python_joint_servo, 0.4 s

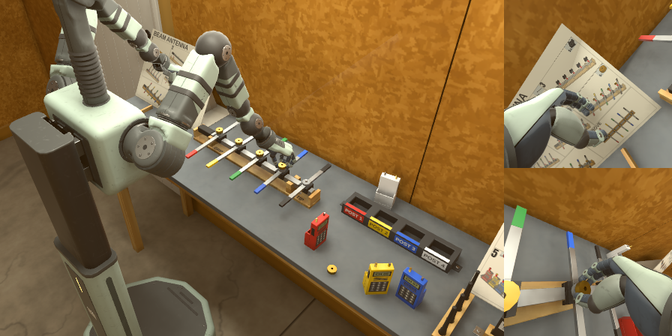R joints 131 -8 4 116 27 9 52, 496 -256 89, 0 0 -100, 72 -70 0, 17, tips 12 24 104, 21 52 105, 5 55 105, -8 36 47. L joints 147 17 -4 118 2 8 -17, 515 280 166, -1 0 -100, -100 -1 1, 37, tips 13 -14 104, 20 -64 106, 5 -64 105, -9 -34 56. Torso joints 782. Base. Camera -380 -960 1031, 55 53 -65, 68 -73 -2
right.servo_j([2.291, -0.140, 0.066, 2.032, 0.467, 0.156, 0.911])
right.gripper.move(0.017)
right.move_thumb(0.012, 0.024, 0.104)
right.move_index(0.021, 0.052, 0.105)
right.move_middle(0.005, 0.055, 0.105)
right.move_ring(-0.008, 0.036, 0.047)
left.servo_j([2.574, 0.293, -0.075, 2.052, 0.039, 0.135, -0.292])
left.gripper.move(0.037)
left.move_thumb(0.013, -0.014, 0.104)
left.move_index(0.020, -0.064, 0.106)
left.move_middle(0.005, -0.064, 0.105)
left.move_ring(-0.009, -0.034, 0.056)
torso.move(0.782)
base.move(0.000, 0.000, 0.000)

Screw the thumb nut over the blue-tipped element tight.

right.servo_j([2.141, -0.182, 0.167, 1.650, 0.789, -0.562, 1.509])
right.gripper.move(0.003)
right.move_thumb(0.014, 0.044, 0.097)
right.move_index(0.019, 0.045, 0.103)
right.move_middle(0.005, 0.043, 0.100)
left.servo_j([2.575, 0.294, -0.075, 2.054, 0.038, 0.135, -0.293])
left.gripper.move(0.036)
left.move_thumb(0.013, -0.015, 0.105)
left.move_middle(0.005, -0.064, 0.106)
